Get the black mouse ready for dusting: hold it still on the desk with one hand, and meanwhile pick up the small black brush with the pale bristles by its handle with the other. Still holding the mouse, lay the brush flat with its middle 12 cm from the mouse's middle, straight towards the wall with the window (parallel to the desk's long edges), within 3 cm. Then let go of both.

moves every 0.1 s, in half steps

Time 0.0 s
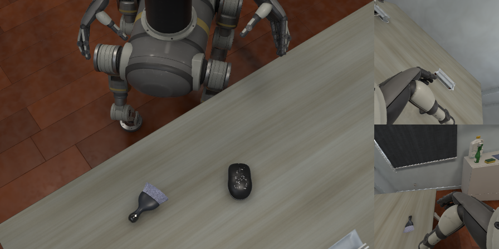C560 R452791471544566439410525463081t513490603i518589604m503590605r489590602l476588586e378748509 L542765454466539415410460517081t513510603i518411604m503411605r489410602l476412586e601746537

hold
R499510498 L498510496
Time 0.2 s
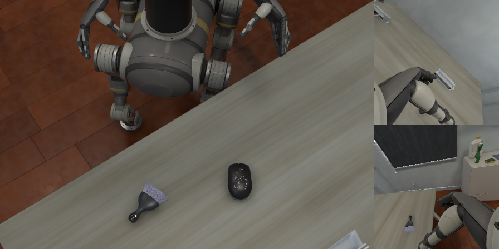C560 R452791471544566438410525463081t513490603i518589604m503590605r489590602l476588586e378748509 L542765454466539414410460517081t513510603i518411604m503411605r489410602l476412586e601746537

R500524496502500499500e498524481 L499524494502500499500e502528486
R499534494504500500500e498536470 L499530494e504550479
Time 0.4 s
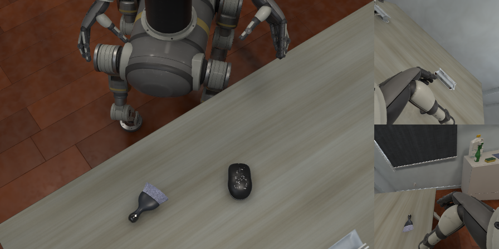C560 R452793471544566439411525463081t513490603i518589604m503590605r489590602l476588586e378750507 L542767454466540415410460517081t513510603i518411604m503411605r489410602l476412586e601748535

R499536487504500500500e499534472 L500528489504500500500e503544481
R499514494502500499500 Le501518493
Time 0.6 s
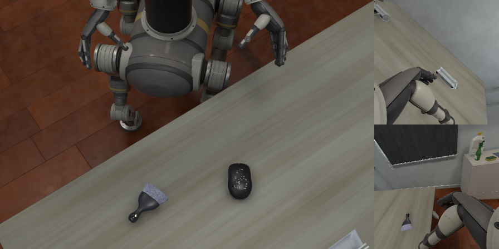C560 R452799468544568441411526464081t513490603i518589604m503590605r489590602l476588586e377754503 L542772452466542416410459516081t513510603i518411604m503411605r489410602l476412586e601754533

L501496506
L500498504
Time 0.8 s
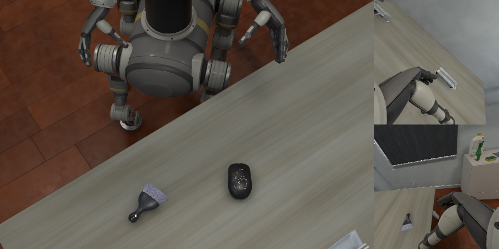C560 R452797470544567440411526463081t513490603i518589604m503590605r489590602l476588586e377754504 L542770453466541415410459517081t513510603i518411604m503411605r489410602l476412586e601754533

hold
L499504494500500500500
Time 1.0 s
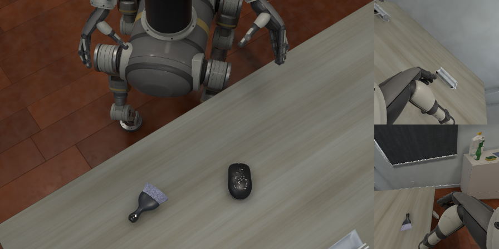C560 R452798469544567441411526464081t513490603i518589604m503590605r489590602l476588586e377754504 L542771452466541416410459516081t513510603i518411604m503411605r489410602l476412586e601753533

hold
R501498502r500498500
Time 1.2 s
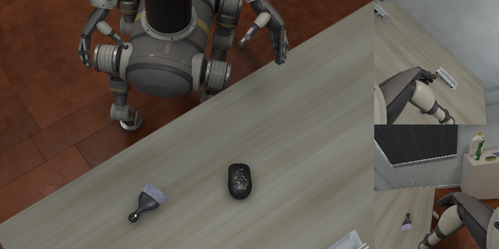C560 R452798469544567440411526463081t513490603i518589604m503590605r489590602l476588586e377754504 L542771452466541415410459517081t513510603i518411604m503411605r489410602l476412586e601754533

Ri501500500m501500500r500479500l501492504
Ri502500500r501454487l503466504
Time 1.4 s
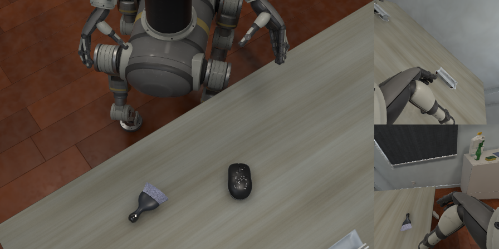C560 R452798469544567440411526463081t513490603i518589604m504590605r489584603l477586587e377754504 L542771452466541415410459517081t513510603i518411604m503411605r489410602l476412586e601754533

Rm502500500r502450465l506448486
Rr502468455l505457464
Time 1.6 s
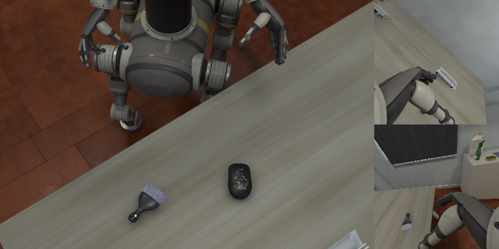C560 R452798469544567440411526464081t513490603i520589604m505590605r491538579l481542582e377754503 L542771452466541415410459517081t513510603i518411604m503411605r489410602l476412586e601754533

Rr501490470l503480463
Rr501499487l501497480
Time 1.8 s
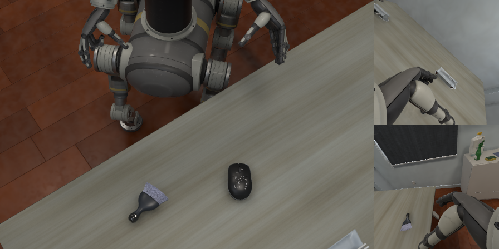C560 R452798469544567440411526463081t513490603i520589604m505590605r491534559l482532555e377754504 L542771452466541415410459517081t513510603i518411604m503411605r489410602l476412586e601754533

Rr500500496
R501502497501502497500t500502501i500495501m500498500r500500497l500500496 L502504499501498502500
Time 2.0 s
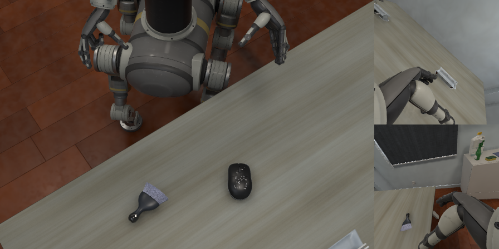C560 R452798469544567440411526464081t513489603i520589604m505590605r492534557l483532553e377754504 L542771452466541415410459516081t513510603i518411604m503411605r489410602l476412586e601754533

R504512489501510487500t500505501i500492501m500494500 L506512495503496512500
R507524477501520473500t500508501i500490501m500491500 L514526487504492524500
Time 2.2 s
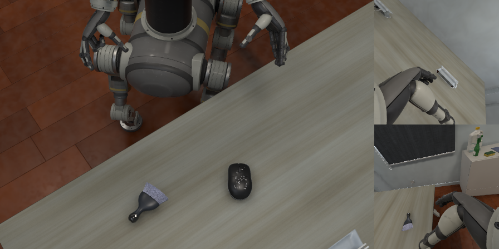C560 R452800467545564438411533468078t513493604i520582605m505586605r492534555l482532550e377756503 L543772452465540415413454514081t513510603i518411604m503411605r489410602l476412586e602756532

R512536462505532458500t500510501i500490500m500490500 L520542480508484538500
R515544454508542448500t500511500i500490500m500490500 L521554478510480548500
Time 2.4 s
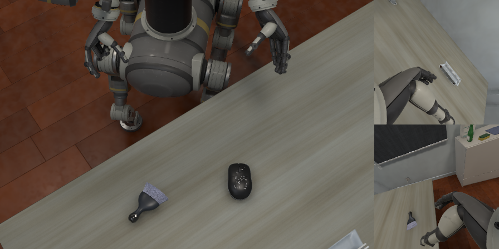C560 R454804463547558434415549482066t513499605i520576605m505579605r492534555l482532550e378761500 L546778449465537414421440506081t513510603i518411604m503411605r489410602l476412586e604763530

R513550450507550442500t500511500i500489500m500489500 L516560477512476552500
R513552450507554442500t500511500i500496500m500489500 L511564475515474553500
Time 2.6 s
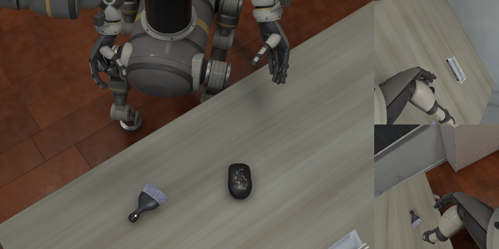C560 R456809457545550426426567500052t513506605i520569606m505572605r492534555l482532550e378768498 L547785447466534412435425497081t513510603i518411604m503411605r489410602l476412586e606775526

R511550451507556442500t500505500i500496500m500495500e505558482 L505566476517472554500e494610461
R511546451507556442500t500504500i500497500m500495500 L499566478517472554500e486598469
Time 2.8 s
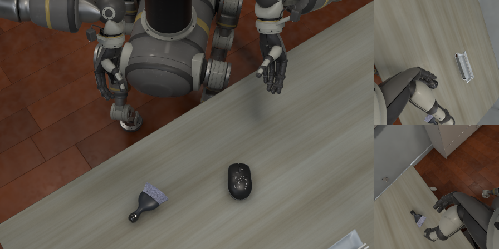C560 R457815451539543418444581517046t513510605i520568606m505569605r492534555l482532550e379775496 L548792444468532411453413485081t513510603i518411604m503411605r489410602l476412586e605788522

R512544453507556442500t499500500i500499500m500499500 L495564478518470551500e486574478
R512542453508558444500t500513498i500494499m500493498r500500499l500501499 L493562479520468550500
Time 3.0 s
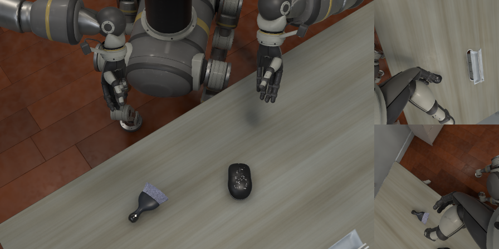C560 R458819446529538412468590529044t512511605i520567606m505567605r492534555l482532550e380782494 L547799442473533410473407475081t513510603i518411604m503411605r489410602l476412586e604796520

R514540452508560444500t500501500i500499500m500499500r500499500l500501500 L488560479522466549500
R516538451508560444500t501505500i500496500m500497500r500499500 L488560479521464548500
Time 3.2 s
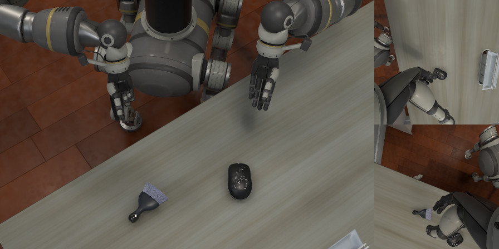C560 R459824440516537408496593537036t513516604i520564605m505564605r492533555l482533550e382789493 L546806439478535409495407465081t513510603i518411604m503411605r489410602l476412586e602802518

R516534451508558444500t500496500i500502500m500502501r500500501l500500501 L488554479520462546500
R516530451508558444500t500498500 L488552479523460547500
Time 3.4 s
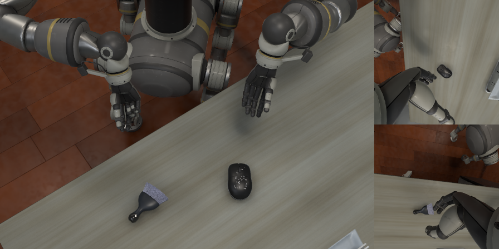C560 R461827435503538408524589538037t513515604i520564605m505565605r492533556l482533550e384795492 L545812437485539409517411459081t513510603i518411604m503411605r489410602l476412586e600808516

R517528449510558443500e522546495 L490550478525460546500
R517526449510558443500 L490550478526460543500
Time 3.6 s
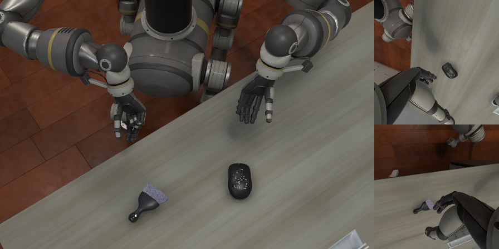C560 R462830429491543410551579533040t513514604i520566605m505566605r492534556l482533550e386801492 L544818434492546412539420455081t513510603i518411604m503411605r489410602l476412586e597814515

R516524447508558444500 L489548476525458541500
R518524446510558443500 L491548475524456540500
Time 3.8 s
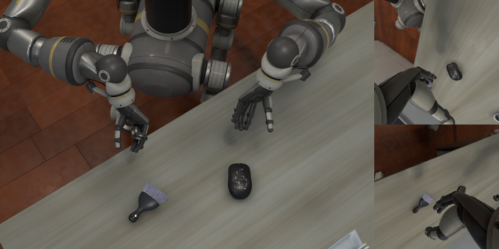C560 R464833423481549415573565522040t513513604i520566605m505566605r492534556l482533550e389806491 L543823432498553415559432456081t513510603i518411604m503411605r489410602l476412586e594819513

R516524447510558443500 L493550475526456539500
R513524446509558441500 L493550475527456541500e465548491
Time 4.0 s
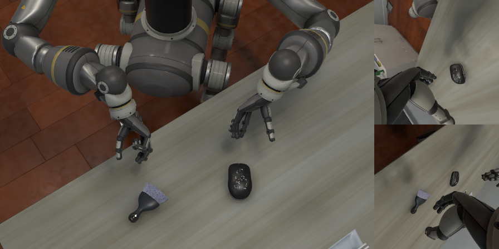C560 R465836417475558422588546506040t513513604i520566605m505566605r492534556l482533550e393812491 L543829429503562421575447461081t513510603i518411604m503411605r489410602l476412586e591823512

R513526446509558441500 L492550473526456539500e464548492
R510530448510556443500 L493552470525456537500
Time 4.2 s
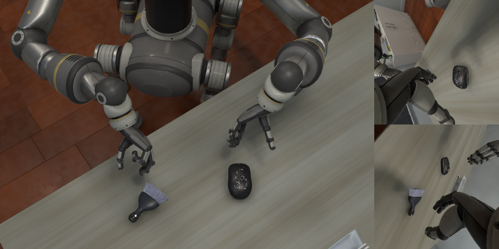C560 R467840412473567431596526487040t513513604i520566605m505566605r492534556l482533550e397817491 L542835426506570429588462471081t513510603i518411604m503411605r489410602l476412586e587829511

R506538449512556442500 L492554468525456537500
R502542451512554444500e538544507 L491556471527458536500
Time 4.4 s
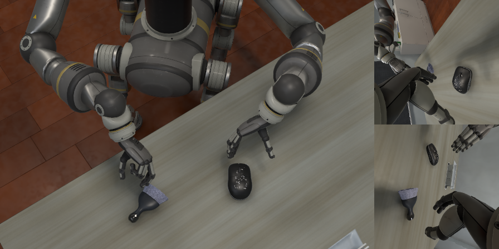C560 R467845406475576441594506467040t513513604i520566605m505566605r492534556l482533550e402823492 L541842423507578437596478484081t513510603i518411604m503411605r489410602l476412586e583833510

R499544459509548452500e533538510 L491554475523464531500
R497542469507540462500e529534511 L492546477518470525500
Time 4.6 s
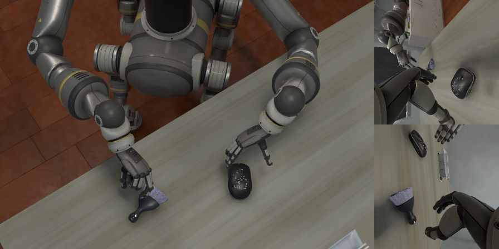C560 R467850402479583448587492451040t513513604i520566605m505566605r492534556l482533550e406827493 L540848421505583445599491495081t513510603i518411604m503411605r489410602l476412586e580837510

R498534481507530471500 L493534484514478518500
R497524488504520481500 L493524490509486511500
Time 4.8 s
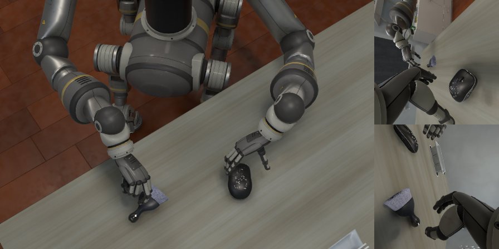C560 R467853400482586452580485442040t513513604i520566605m505566605r492534556l482533550e409830494 L540851419504586449600497502081t513510603i518411604m503411605r489410602l476412586e577840509

R497516493502510490500 L496514495505494506500
R498508496500504496500 L499508498502498504500
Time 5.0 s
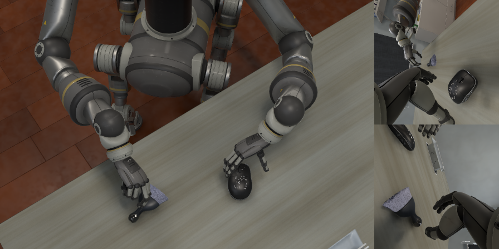C560 R467855400483587454578483440040t513513604i520566605m505566605r492534556l482533550e410831495 L539853419503587451600499504081t513510603i518411604m503411605r489410602l476412586e576840509

hold
L500500500
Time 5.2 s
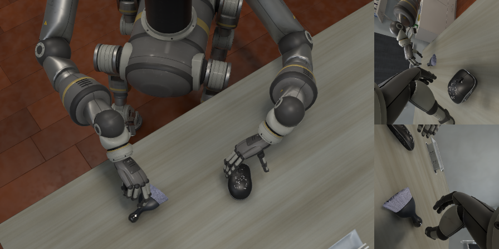C560 R467855400483587453578482439040t513513604i520566605m505566605r492534556l482533550e410832495 L539853419503587451600499504081t513510603i518411604m503411605r489410602l476412586e576841509

R500498500500500500500
hold
L499504498t500498501i500502501m500502500r500502500l500501501
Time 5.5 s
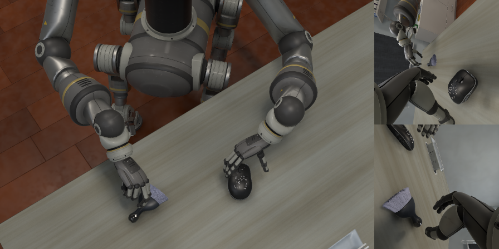C560 R467855400483587454577482439040t513513604i520566605m505566605r492534556l482533550e410832495 L539853419503587450600499504081t513510603i518411604m503411605r489410602l476412586e576841509

L494516496501502497500i500501500m500501500r500504500l500503501
L487530495502504495500t500485503i500507502m500504500
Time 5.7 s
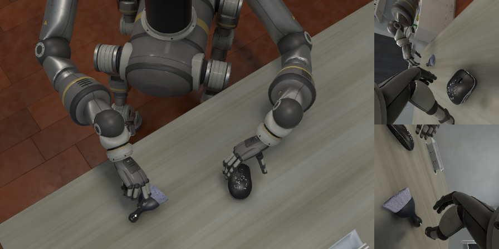C560 R467855400483587454578482439040t513513604i520566605m505566605r492534556l482533550e410832495 L538855418503587451600498503081t513508604i518413605m503412605r490413602l476415587e575841509

L486542493502504495500t500498501i500502501m500503500
L490548493503504497500m500502500l500501501
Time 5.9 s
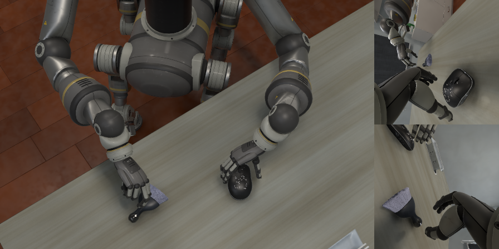C560 R467855400483587454578482439040t513513604i520566605m505566605r492534556l482533550e410832495 L537860417504588452600496502076t513503605i518415606m503414605r490414602l476415587e574842508

L494544496
L497536497
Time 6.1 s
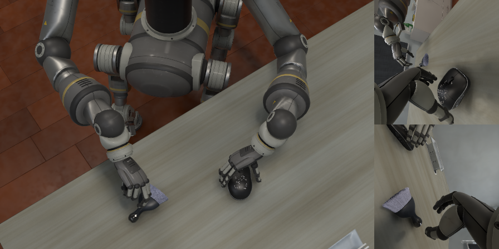C560 R467855400483587454578482439040t513513604i520566605m505566605r492534556l482533550e410832495 L536865417504588452600496501079t513506605i518415605m503414605r490414602l476416588e573843508

L499528498l500499500
L501518497
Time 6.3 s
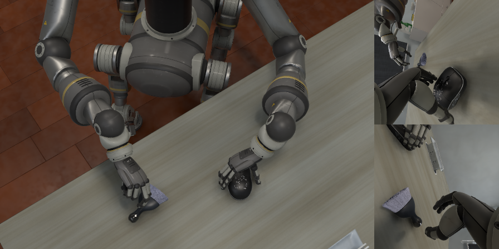C560 R467855400483587454578482439040t513513604i520566605m505566605r492534556l482533550e410832495 L536868416504588452600496501080t513507604i518415605m503414605r490414602l476415587e572844509

L499508498
hold
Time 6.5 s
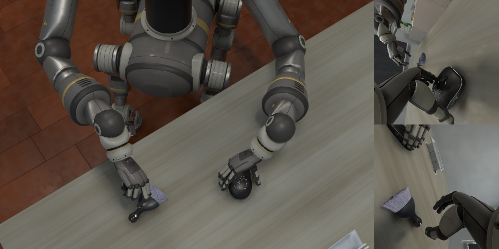C560 R467855400483587454578482439040t513513604i520566605m505566605r492534556l482533550e410832495 L536868416504588452600496501080t513507604i518415605m503414605r490414602l476415588e572844509

L500500500
hold
R502504499t500502500i500498500m500498500 Lt500498500m500502500r500502500l500502501
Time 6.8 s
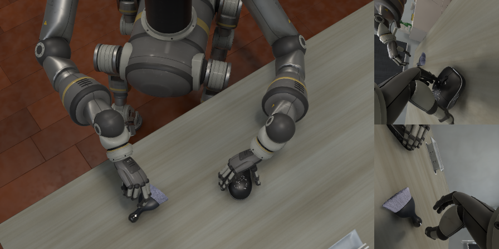C560 R467855400483587454578482439040t513513604i520566605m505566605r492534556l482533550e410832495 L536868416504588452600496501080t513506604i518415605m503414605r490414602l476416588e572844509

R506516495502502499500t500505500i500495500m500495500 L501506502t500494500i500504500m500506500r500506500l500505502
R509530491504502498500t500504500 L501510502t500491500i500507500m500509500r500509500l500507503
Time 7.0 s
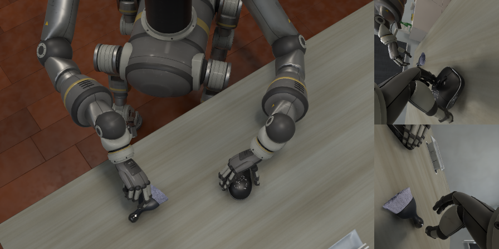C560 R468857399483588455577483439034t513516604i520563605m505562605r492534556l482533550e411832495 L536869417504588452600496501072t513502605i518418606m503418605r490418602l477420590e572844509

R509542491t500503500i500499500m500499500l501500499 L500510500t500490500i500509500m500510500r500510500
R508548492501500497500t501510499i500496500m500496499r500500498l501500498 L500506500t500496500i500509500m500505500r500505500l500504501
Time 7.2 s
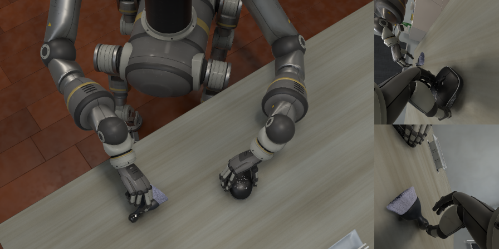C560 R469862398484588455577483438031t513518604i520562605m505562605r492534556l482533550e413833495 L536870417504588452600496501061t513497605i518423606m503423605r490424602l477425592e572844509

R506544493t500501500i500499500m500499500r500500499l501500500 Lt500501500i500503500m500501500r500504500
R502536495t500508499i500495500m500495499r500500499l500500499 Lt500498500i500498500r500503500l500501500
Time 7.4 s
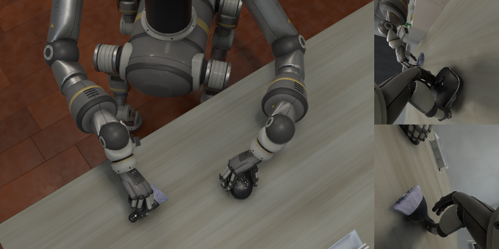C560 R469867397484588455577482438026t513522604i520560605m505560605r492534555l483533549e415834496 L536870417504588452600496501062t513499605i518425606m503424605r490426602l478428593e572844510

R500526496t499496500i500501500m500501500r500500501l500500501 Lt500487500i500502500m500503500
R499516498 L500502500t501480499i500507500m500505500
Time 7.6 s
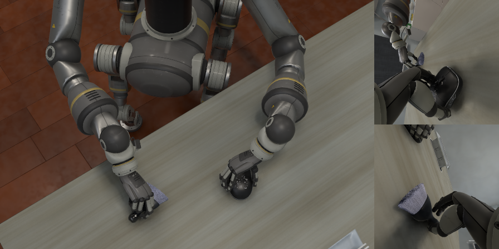C560 R469869397485588455577482438025t513522604i520559605m505559605r492534555l482533550e416835496 L536870417504588452600496501060t513496605i518424606m503423605r490427602l478429593e572844510

R500508500 L500504500t501478498i500511500m500507499
L500504500m500508499
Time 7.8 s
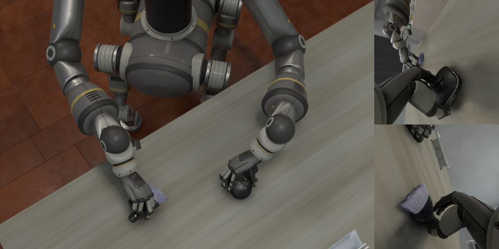C560 R469870397485588455577482438030t512519604i520561605m505560605r492534556l482533550e417835496 L536870417504588452600496501058t513494605i518424606m503423605r490428602l478429593e572844510

Lt501479498i500512500m500510499r500502500l499499499
R499500498 Ll499499499
Re496494495 Ll499498499
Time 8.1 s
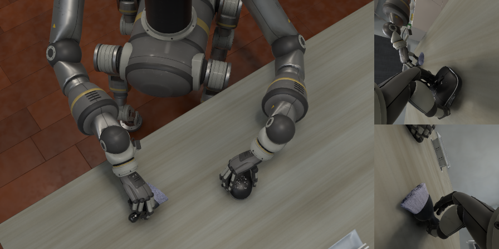C560 R469870397484588455577482438030t512518604i520561605m505560605r492534556l482533550e417835496 L536870417504588452600496501058t513494605i518424605m503424605r490429602l478431593e572844510

hold
L500504500
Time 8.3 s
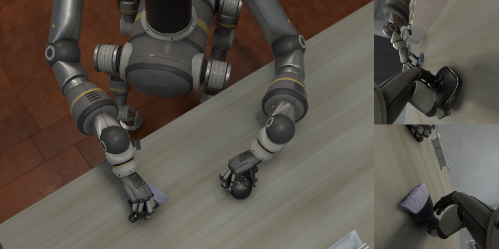C560 R469870397484588455577482438030t512518604i520561605m505560605r492534556l482533550e416834496 L536870417504588452600496501058t513494605i518424605m503424605r490429602l478431593e572844510

Rt500501500i500499500m500499500
R500504500t500504500i500496500m500496500
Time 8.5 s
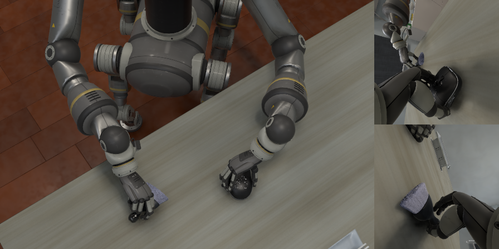C560 R469870397484588455577482438029t512519604i520560605m505560605r492534556l482533550e416834496 L536870417504588452600496501058t512494605i518424605m503424605r490429602l478431593e572844510

R500508500
Rt500504500i500496500m500496500
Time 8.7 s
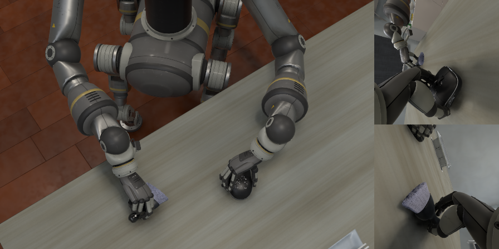C560 R469871397484588455577482438023t512522604i520557605m505557605r492534556l482533550e416835496 L536870417504588452600496501058t512494605i518424605m503424605r490429602l478431593e572844510

Rt500503500i500496500m500496500
Rt500503500i500496500m500496500
